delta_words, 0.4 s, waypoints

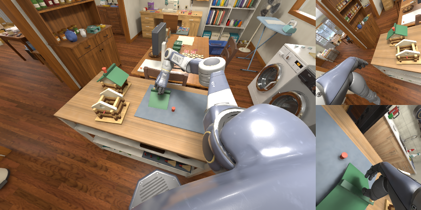R 24 523 546, -20 97 15, -26 10 -96, 29, tips 15 24 125, 24 69 125, 6 69 125, -10 40 66, -21 40 59. L -473 218 159, 0 100 0, 47 0 -88, 96, tips 15 12 123, 21 -106 124, 4 -106 125, -13 -107 122, -28 -104 102. Base. Head -28 51. Camera 646, 0 78 62, 100 0 0

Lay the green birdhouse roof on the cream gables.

R left 2 down 1 away 31 tipaway 7 cw 2 tipleft 5 open 1t500500500m500500500r500500499l500500500 L right 1 B500500500 E501500
